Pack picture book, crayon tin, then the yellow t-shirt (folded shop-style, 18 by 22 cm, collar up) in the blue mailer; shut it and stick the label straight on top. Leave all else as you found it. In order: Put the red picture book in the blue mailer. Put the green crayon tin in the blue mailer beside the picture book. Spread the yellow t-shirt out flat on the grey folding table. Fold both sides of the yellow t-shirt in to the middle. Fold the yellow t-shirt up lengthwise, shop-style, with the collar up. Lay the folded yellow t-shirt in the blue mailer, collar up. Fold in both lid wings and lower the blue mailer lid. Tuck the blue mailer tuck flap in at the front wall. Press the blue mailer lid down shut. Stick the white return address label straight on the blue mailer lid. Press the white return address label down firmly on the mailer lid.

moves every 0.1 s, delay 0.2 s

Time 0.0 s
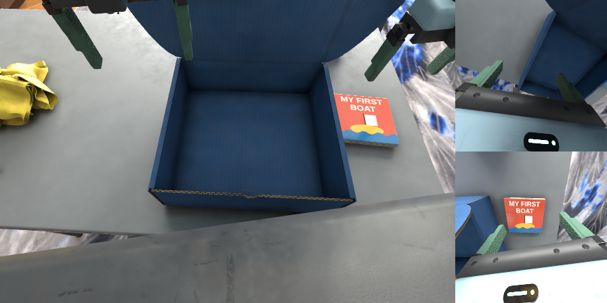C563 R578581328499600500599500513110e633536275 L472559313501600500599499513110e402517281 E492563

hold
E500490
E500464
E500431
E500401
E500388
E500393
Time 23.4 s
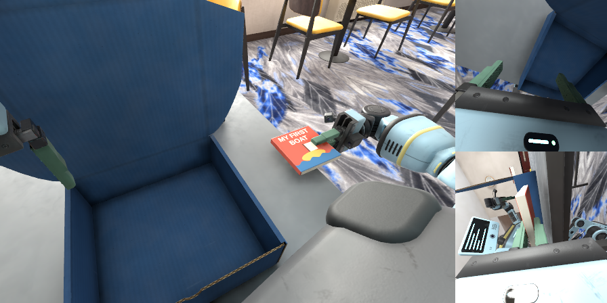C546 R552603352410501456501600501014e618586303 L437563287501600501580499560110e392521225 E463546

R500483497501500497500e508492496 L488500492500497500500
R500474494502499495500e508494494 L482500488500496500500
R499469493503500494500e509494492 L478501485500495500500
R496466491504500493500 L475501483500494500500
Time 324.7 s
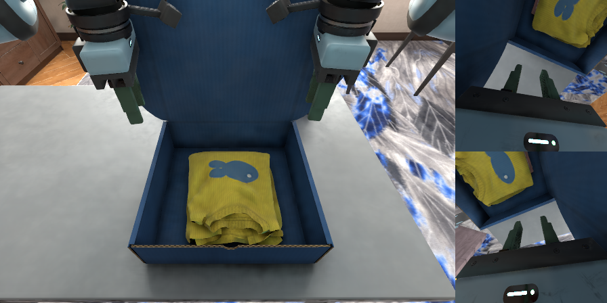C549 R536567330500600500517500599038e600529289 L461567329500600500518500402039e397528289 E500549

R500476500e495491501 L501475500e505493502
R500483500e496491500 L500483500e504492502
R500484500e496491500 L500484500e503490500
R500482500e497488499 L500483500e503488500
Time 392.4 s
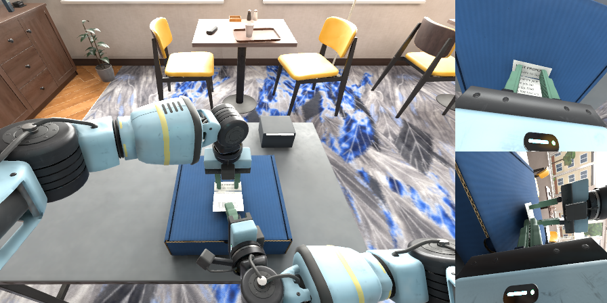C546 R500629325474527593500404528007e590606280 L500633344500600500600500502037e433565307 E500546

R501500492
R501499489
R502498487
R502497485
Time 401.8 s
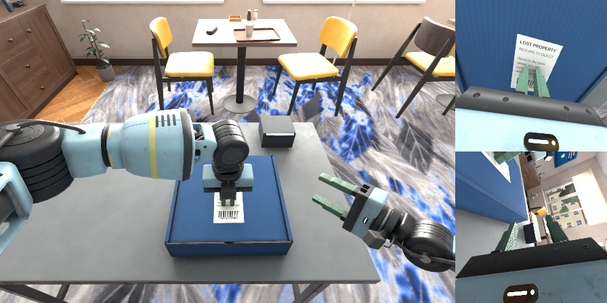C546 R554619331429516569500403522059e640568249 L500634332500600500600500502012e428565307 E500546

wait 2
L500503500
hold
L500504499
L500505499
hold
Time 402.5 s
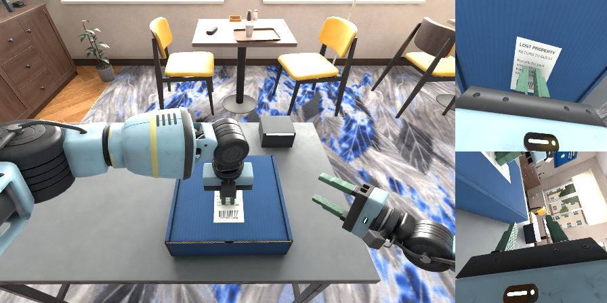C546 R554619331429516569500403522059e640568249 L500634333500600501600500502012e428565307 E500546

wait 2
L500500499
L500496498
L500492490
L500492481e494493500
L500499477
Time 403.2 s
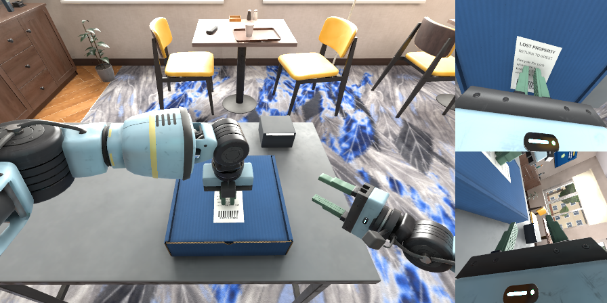C546 R554619331429516569500403523059e640568249 L500633332500600500600500502012e428565306 E500546

L500505479
L500508487
L500507496
L500507500
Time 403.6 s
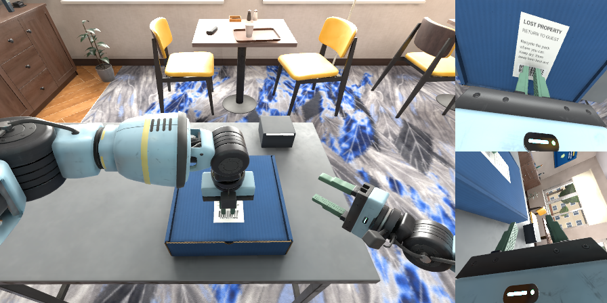C546 R554619331429516569500403522059e640568249 L500633323500600500600500502012e426564307 E500546

L500506500
hold
hold
hold
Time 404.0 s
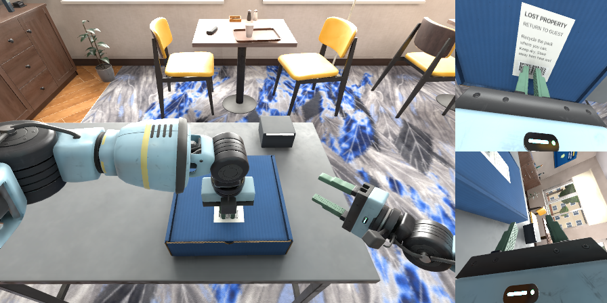C546 R554619331429516569500403522059e640568249 L500635323500600501600500502012e426565307 E500546

hold
L500501500
L500496501
L500491508
L500489516
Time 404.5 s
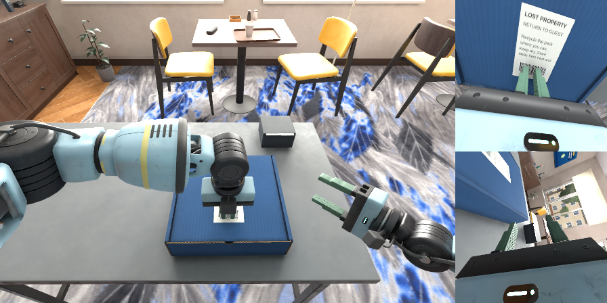C546 R554619331429516569500403523059e640568249 L500634322500600500600500502012e426565306 E500546

L500493522
L500498525
L500500527
L500501527e511497502
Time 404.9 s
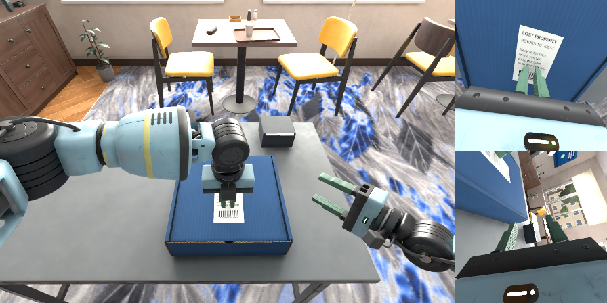C546 R554619331429516569500403522059e640568249 L500631330500600500600500502012e427563307 E500546

L500503523
L500506518
L500508509
L500508503
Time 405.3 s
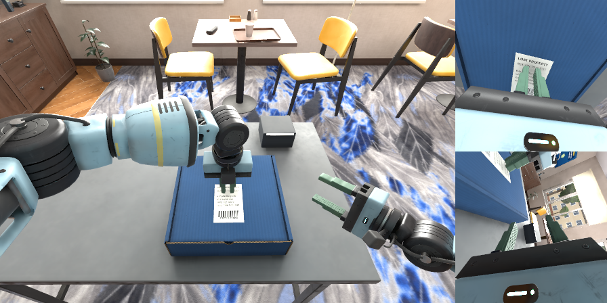C546 R554619331429516569500403523059e640568249 L500632340500600500600500502012e431563307 E500546

L500506500
L500505500
hold
hold
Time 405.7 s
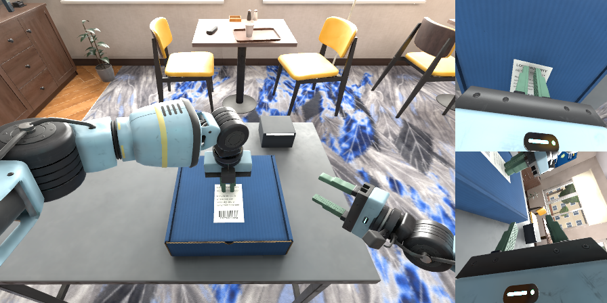C546 R554619331429516569500403522059e640568249 L500634342500600500600500502012e432564307 E500546

hold
hold
R501499501499500500504 L499497500499500500507
R503498501499501500509 L499488500500500500519
R504496501499501500500 L497478501501500499500
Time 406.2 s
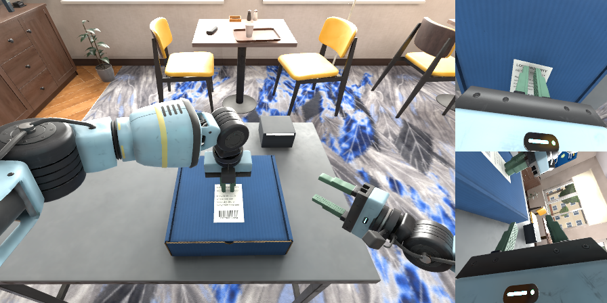C546 R554619331429516569500403523059e640568249 L500634342500600500600500502014e432564307 E500546

R504496500499501500506 L493474500503501499513
R505495501498501499500 L484474498504501497500
R506495501498501499506 L475476496506501496513e462484496
R505495501498501500500 L465478495506501496500e454484492
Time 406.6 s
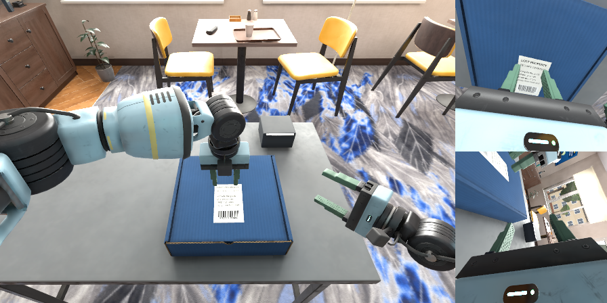C546 R556617331430518570500403524074e641567248 L498624342502600503600498501044e429561307 E500546

R505495501498501500505 L460480494506501496513e451488487
R506495501498502500500 L459484493506501496500e450492483
R506495501498502499506 L460486493506501496509e453493480
R506496500 L462489493505501497500
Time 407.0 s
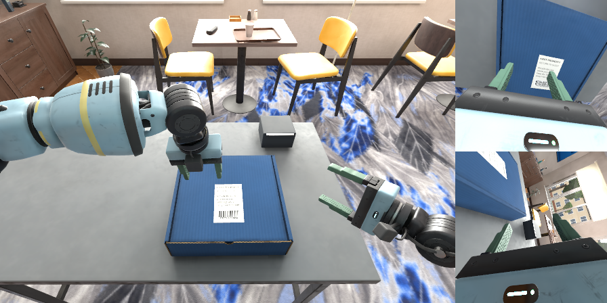C546 R558616332432520570500404527085e642565246 L485616340507599511600493499070e410554304 E500546

R506494501499501500506 L462488494505501497509
R505496501498501500500 L463491493504501497500
R505495501498501500506 L463491493504500497510
R506495501498502500500 L463492493504500497500
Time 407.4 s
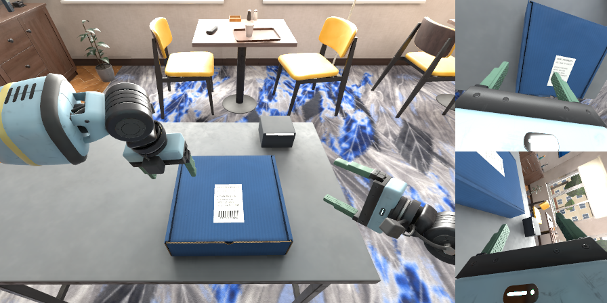C546 R561613332433522571500405530097e642563243 L466610337513597521599487496088e390552294 E500546

R506495500498502499504 L463493492504501497506
R505496500498501499500 L465495492504501497500e470497467
R504496501 L470497494503501497504
R504497501499501500500 L477499496502500498500
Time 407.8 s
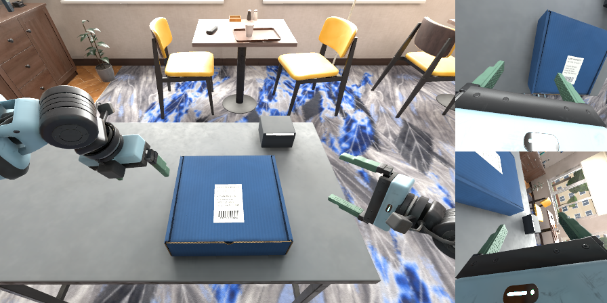C546 R563611332435525572500406533107e643561241 L449607334518595527598483495105e374552281 E500546

L484499497502500499500
R501500500 L492500498
hold
hold
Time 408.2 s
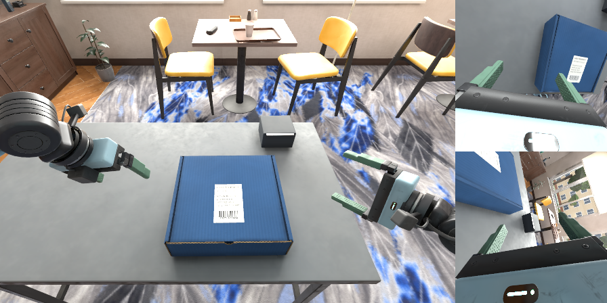C546 R565610332436526572500406534107e644560240 L440606332521593530598480493109e366552270 E500546

hold
hold
hold
hold
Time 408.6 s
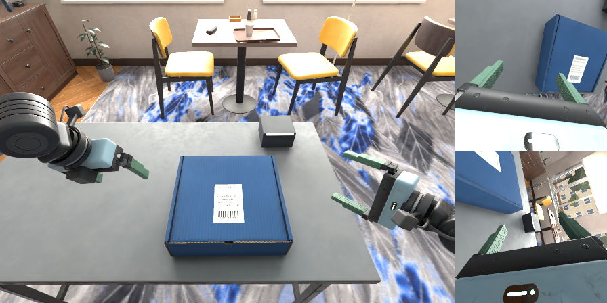C546 R565610332436526572500406534107e644560240 L440606332521593530598480493109e366552270 E500546

hold
hold
hold
hold
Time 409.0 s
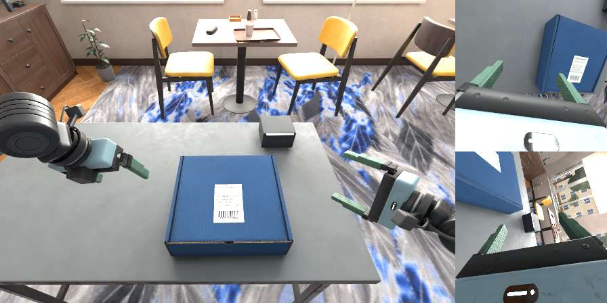C546 R565610332436526572500406534107e644560240 L440606332521593530598480493109e366552270 E500546

hold
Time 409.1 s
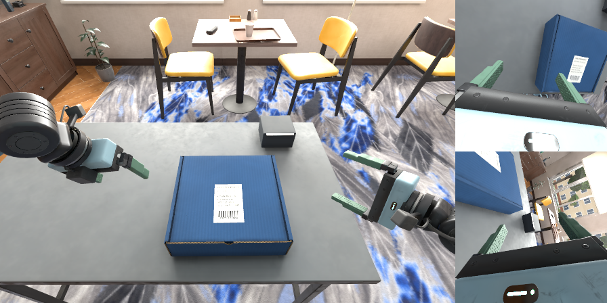C546 R565610332436526572500406534107e644560240 L440606332521593530598480493109e366552270 E500546

hold
hold
hold
hold
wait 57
done
